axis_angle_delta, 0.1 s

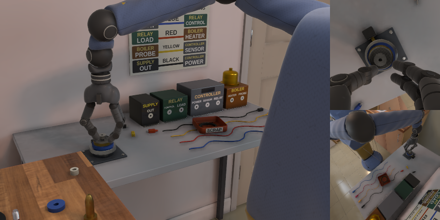R 675 298 844, 1 0 -100, -55 -83 0, 28, tips 0 -26 177, 15 25 178, -15 23 178. Camera -313 679 1295, 80 -50 -33, -53 -85 0

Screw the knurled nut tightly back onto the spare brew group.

position: 1.9 -2.2 0.0; rotation: 0.21 0.94 -0.28 0.4; gripper: 2.8; thumb: 0.0 0.0 0.0; index: 0.0 0.0 0.0; middle: 0.0 0.1 0.0
